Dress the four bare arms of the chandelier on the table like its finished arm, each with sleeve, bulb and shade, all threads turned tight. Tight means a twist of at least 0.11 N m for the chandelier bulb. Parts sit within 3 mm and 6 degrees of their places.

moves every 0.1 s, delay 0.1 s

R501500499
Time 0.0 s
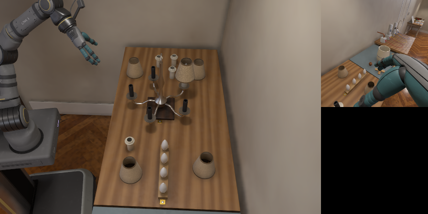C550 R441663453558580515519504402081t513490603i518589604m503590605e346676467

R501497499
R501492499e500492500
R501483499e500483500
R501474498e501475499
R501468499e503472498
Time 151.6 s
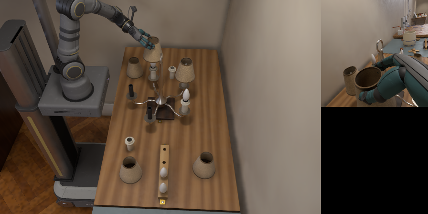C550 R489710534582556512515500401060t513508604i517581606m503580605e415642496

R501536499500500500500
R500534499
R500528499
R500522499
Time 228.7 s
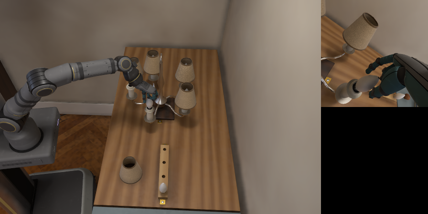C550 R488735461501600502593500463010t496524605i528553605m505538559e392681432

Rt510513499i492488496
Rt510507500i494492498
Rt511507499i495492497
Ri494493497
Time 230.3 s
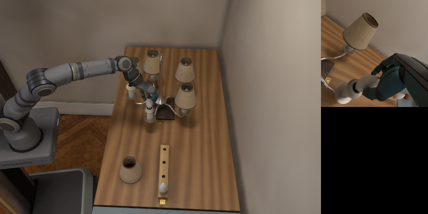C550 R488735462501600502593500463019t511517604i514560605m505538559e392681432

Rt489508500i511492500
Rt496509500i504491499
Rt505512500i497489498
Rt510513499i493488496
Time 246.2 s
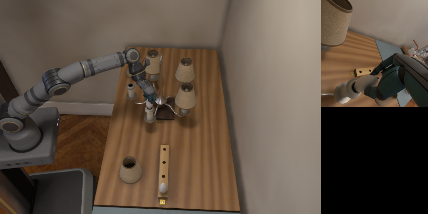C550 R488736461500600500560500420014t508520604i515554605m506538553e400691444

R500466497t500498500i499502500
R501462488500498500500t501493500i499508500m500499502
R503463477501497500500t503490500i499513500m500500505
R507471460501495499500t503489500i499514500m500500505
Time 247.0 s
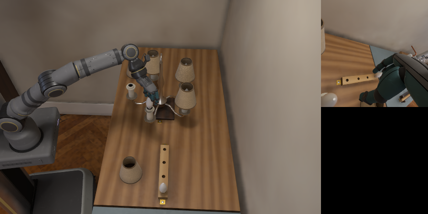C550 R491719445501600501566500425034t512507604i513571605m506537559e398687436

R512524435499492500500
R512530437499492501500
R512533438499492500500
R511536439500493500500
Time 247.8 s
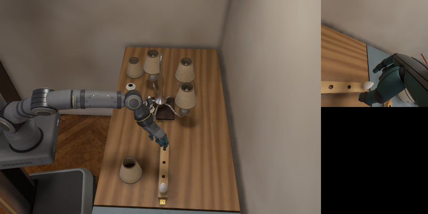C550 R499738403500600500578500438034t512507604i513571605m506536562e398690415

R510542446500494499500
R509541452500495499500
R507537459500496499500
R505529472500496500500
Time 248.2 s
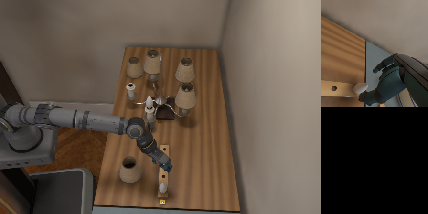C550 R502752385500600501583500444034t512507604i513571605m506536562e401699406

R504520483
R502511492
hold
hold
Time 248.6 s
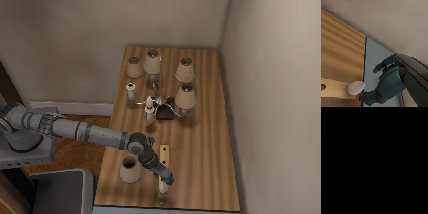C550 R503761377500600501585501447034t512507604i513571605m506536562e403707403

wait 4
R500499501
hold
hold
R500508500500499500500t501505500i500495500
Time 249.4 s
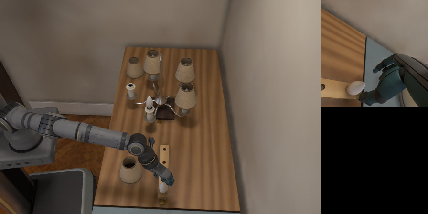C550 R504761377500600501584500447034t512507604i513571605m506536562e403707403

R500517500e502503501
R500526499t500505500i500495500
R500528500t500504500i500495500
R500525500t500504500i500495500
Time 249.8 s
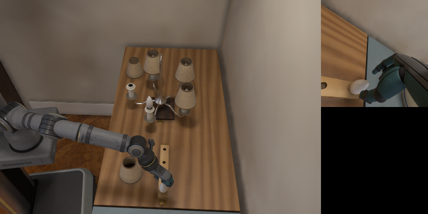C550 R504765377500600501585500447028t513511604i513567605m506536562e404708403

R500520500t500504500i500495500
R500512501t500504500i500495500
Rt500504500i500495500
R500501500t500504500i500495500
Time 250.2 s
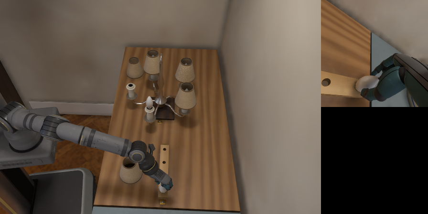C550 R504772377500600501585500447022t513515604i513562605m506536562e404710403

Rt500504500i500495500
Rt500504500i500495500
Rt500501500i500499500
Rt500504499i500495499
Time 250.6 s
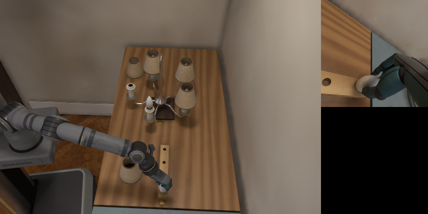C550 R504773377500600501585500447015t513519605i513556606m506536562e404710403

Rt500509498i501491497m500500498
Rt500511497i501489496m500500497
Ri502490497
Rt501512497i502489497m500500497
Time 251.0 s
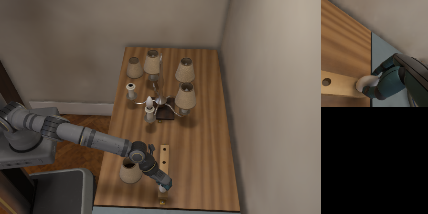C550 R504773377500600501585500447014t513519604i513555605m506536561e404710403

R500499500t501512498m500500497
R500494500
R500487500t501511498m500500497
R500475500
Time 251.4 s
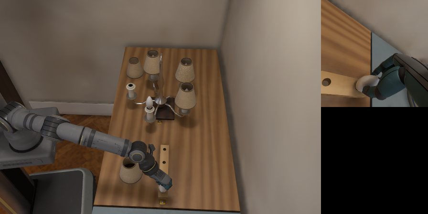C550 R504773377500600501585500447013t513520604i513555605m506536557e404710403

R499464502
R497457510500499500500m500500498
R493454521
R489454534
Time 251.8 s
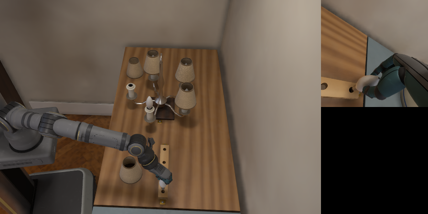C550 R503761378500600500585500448013t513520604i513555605m506537554e403706403

R485454544500499500500m500501499
R482457550
R481459554500499500500e479460522
R479463557
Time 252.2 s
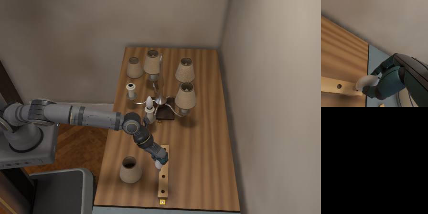C550 R498746393500600500586500449014t513520604i513555605m506537553e397693407

R478466559
R478470560
R477473561
R477477562500499501500
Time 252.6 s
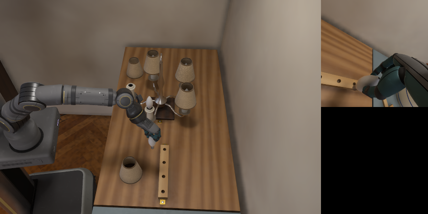C550 R492736410501600500586500449014t513520604i513555605m506537553e390681415

R476480563
R477483564500498500500
R477485565500498500500
R477489565500497500500
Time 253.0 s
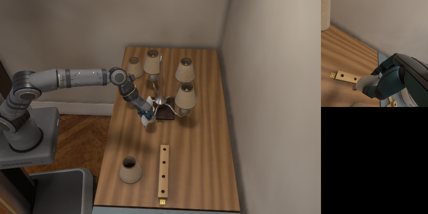C550 R484729432500600500586500450014t513520604i513555605m506537553e384675422

R477491566
R478494566501497501500
R479496567501497501500
R479498567500496500500
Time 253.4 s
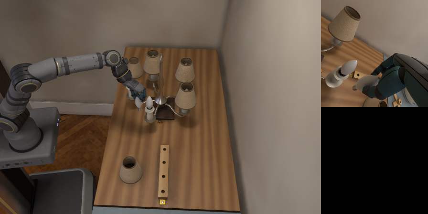C550 R476725457500600500588500453014t513520604i513555605m506537553e382673429

R479500567500496500500
R480502567500495500500
R481503566501495500500
R483504560501495500500
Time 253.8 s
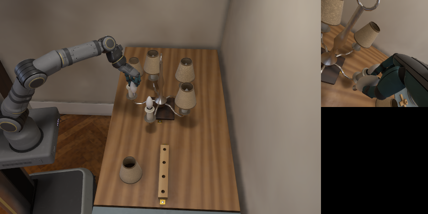C550 R470725477500600500590500456014t513520604i513555605m506537553e384674436

R485505552501495500500
R490505538500496500500
R493504525500497500500
R497502513
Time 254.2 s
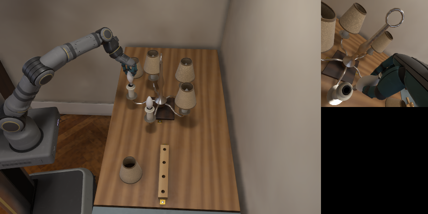C550 R464727497500600500592500462014t513520604i513555605m506537553e387678444

hold
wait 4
R500500498
hold
R501500498t502511497
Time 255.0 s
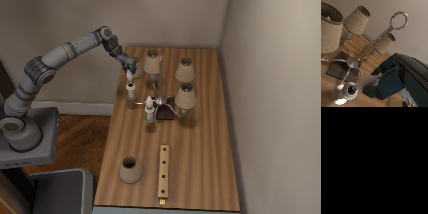C550 R464728499500600500593500463014t513520604i513555605m506537553e388679445

R501499498
hold
hold
hold
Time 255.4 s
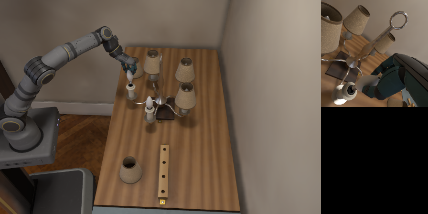C550 R464728498500600500593500463014t514520604i513555605m506537553e388679445

R500500499
R500502498501500501500
R500504497
R500505497502500502500
R500506498
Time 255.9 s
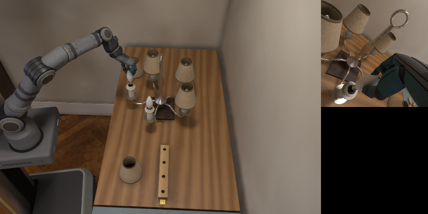C550 R464729498499600501593501463014t514520604i513555605m506537553e388679445

R500507498
R500507499
R500507499
R500507499
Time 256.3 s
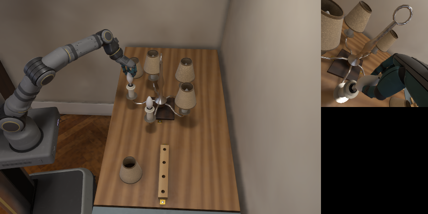C550 R464731498498600502593502463014t514520604i513555605m506537553e388679444

R500507499
R500507499
R500507499
R500506499
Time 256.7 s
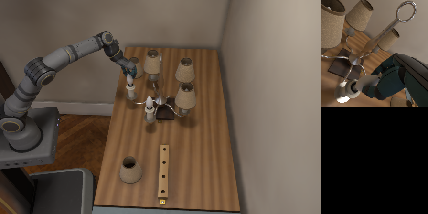C550 R463734498498600502593502463014t514520604i513555605m506537553e388679444

R500505499
R500499499
hold
hold
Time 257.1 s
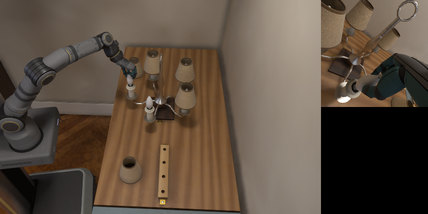C550 R463734498499600502593502463014t514520604i513555605m506537553e388679444

hold
Rt499511498
hold
Rt501511497
Rt500501499i500499499m500500501
Rt500495500i500505500m500500502
Rt497496500i503504500m500500503
Rt492498500i509502500
Rt487502500i513497500m500500502
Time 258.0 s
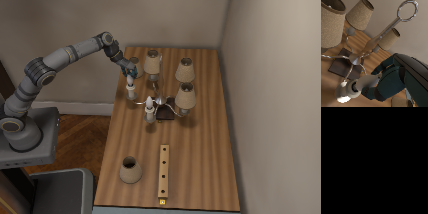C550 R463734498498600502593502463019t513517604i515559605m506537555e389679444

Rt487505500i513495500m500500502
Rt493507500i507493500
Rt501510500i499491499
Rt507513499i494487497
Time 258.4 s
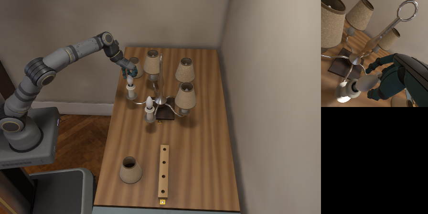C550 R463734498498600502593502463014t500520604i528555605m506537557e388679444

Rt508513498i492487496m500500501
Rt509508499i494490497
Rt510508499i494491497
Rt511508498i494491496
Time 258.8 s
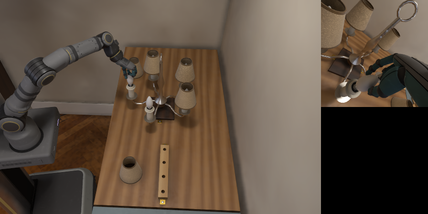C550 R463734498498600502593502463007t502524604i525551605m506537558e388679444

Rt511509498i493491496
Rt511510497i493491496
R500500499t511511497i493490496
Rt510512496i494489496
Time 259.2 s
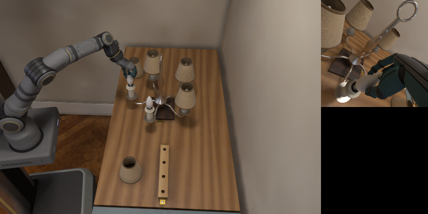C550 R463734498498600502593502463011t507522605i521554605m506537558e388679444

Rt509513496
Rt507513496
Rt502498500i498502500
Rt501495500i499505500
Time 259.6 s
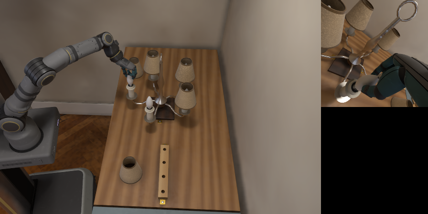C550 R463734498498600502593502463014t515520604i513555605m506537558e388679444

Rt499496500i500505500
Rt494498500i506503500
Rt488501500i512499500
Rt484505500i514495500
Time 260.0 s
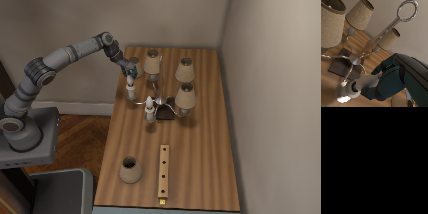C550 R463734498498600502593502463020t513516604i515560605m506537558e388679444

Rt488507500i510493500
Rt497509499i503491499m500500501
Rt505512499i496488498
Rt509513498i493487496
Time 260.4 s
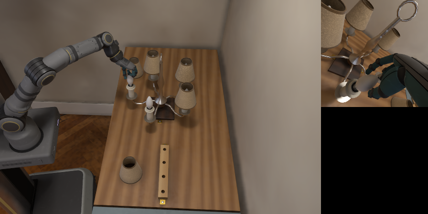C550 R463734498498600502593502463011t500522605i527553605m506537559e388679444

R500500499t510508499i494490497
Ri494491497
Rt510508499
Rt510508498i493491496
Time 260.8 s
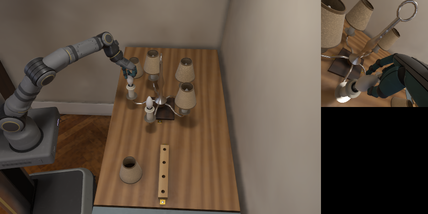C550 R463734498498600502593502463008t503524604i525551605m506537559e388679444

Rt511509497i493491496
Rt511510497i493490496
Rt511511497i494489496
hold
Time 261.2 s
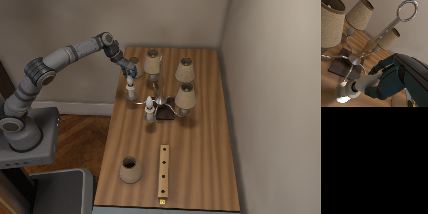C550 R463734498498600502593502463012t508521604i519554605m506537559e388679444

Rt508513496
Rt503499499i498501500
Rt502496499i498504500
Rt501496500i499505500
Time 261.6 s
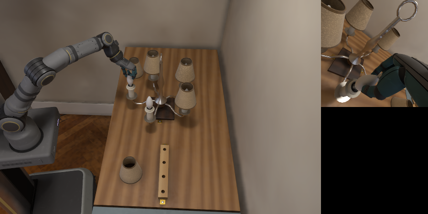C550 R463734498498600502593502463015t515519604i513556605m506537559e388679444

Rt497497500i503503500
R501500499t490500500i510501500
Rt485503500i514497500
Rt485506500i513494500
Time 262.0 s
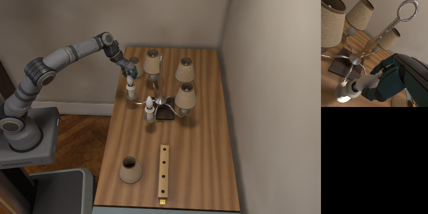C550 R463734498498600502593502463020t510516604i518559605m506537559e388679444

Rt493508500i506492499
Rt502511499i499489498
Rt508513499i493487497
Rt510509499
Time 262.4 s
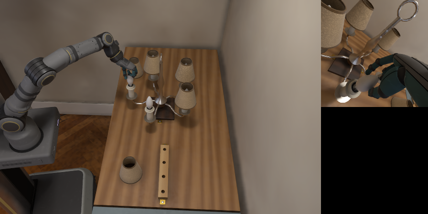C550 R464734498498600502593502463007t501524604i527551605m506537559e389679444

Rt510508499
Rt510508499i494491497
Rt511509498i494491496
Rt511509498i493491496
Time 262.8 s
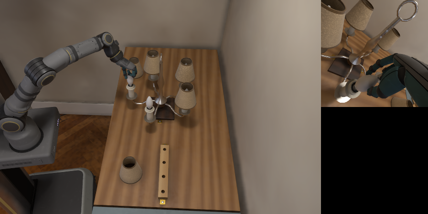C550 R464734498498600502593502463008t503524604i525551605m506537559e389679444

Rt511510497i493490496
Rt511511497i494490496
Rt510512496i495489496
Rt509513496
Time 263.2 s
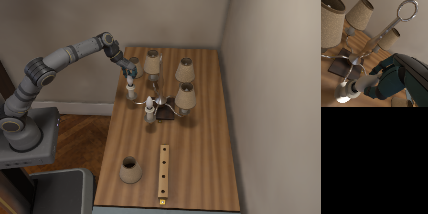C550 R464734498498600502593502463013t510520605i516554605m506537559e389679444

Rt504500500i497501500
Rt503498500i499503500
Rt501496500i499505500
Rt499497500i501504500
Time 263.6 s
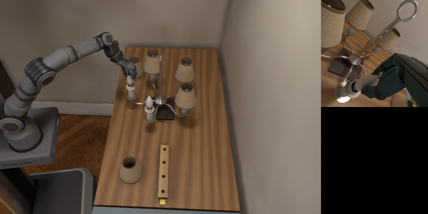C550 R463734498498600502593502463016t514518605i512556605m506537559e389679444

R500500499t493499500i507502500
Rt487502500i513498500
Rt485505500i515495500
Rt490507500i509493500
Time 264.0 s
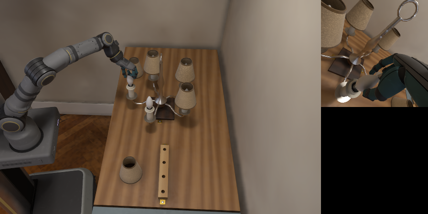C550 R463734498498600502593502463019t507517605i521558605m506537559e389679444

Rt498510499i501491499
Rt506513498i495488497
Rt509513498i493487496
Rt510508499i494490497
